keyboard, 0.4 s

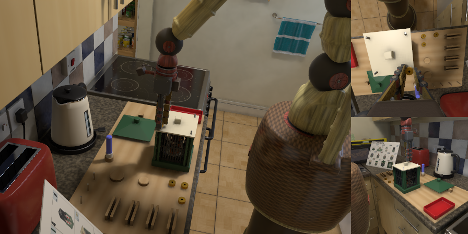R 15 620 940, -1 100 0, -22 0 -98, 22. Camera 1738, 6 54 84, 99 -11 0

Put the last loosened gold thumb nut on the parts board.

> r23 s6 e16 x10
